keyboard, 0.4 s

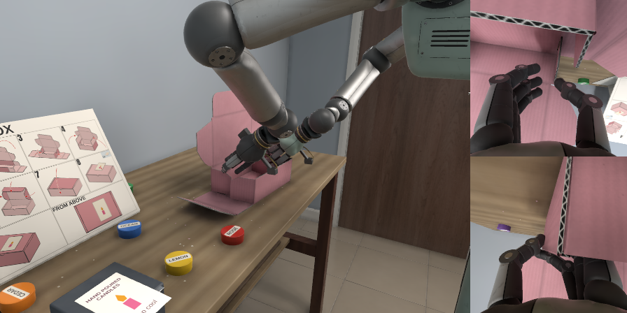R 121 357 1113, -63 65 43, -41 19 -89, 4, tips 0 -13 144, 23 17 143, 0 9 146, -23 -19 135. L -10 332 943, -56 68 48, -58 9 -81, 19, tips 0 19 143, 23 -22 146, 0 -18 146, -23 -17 145. Base. Camera 423, 0 30 95, 100 -2 0

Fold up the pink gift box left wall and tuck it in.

R> x4 L> d3 r17 s18 e8 l14 z22 thumb 0 14 1 index 0 -14 0 middle 0 -15 0 ring 0 -16 0
